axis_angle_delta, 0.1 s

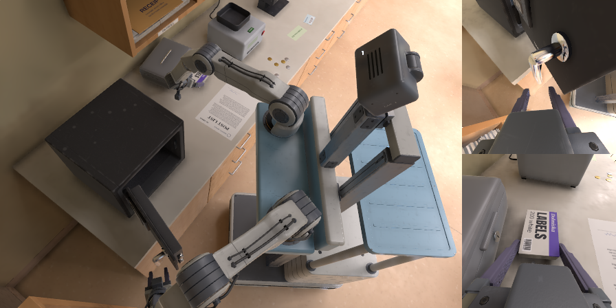R 624 -611 19, -32 -65 -69, -90 45 0, 80. L 671 317 81, 17 -56 -81, -95 -30 1, 40. Camera 548 438 1235, -9 -47 -88, -99 -3 12

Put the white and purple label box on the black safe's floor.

right position: 0.0 0.0 0.0; gripper: 7.6
left position: 0.0 0.0 0.0
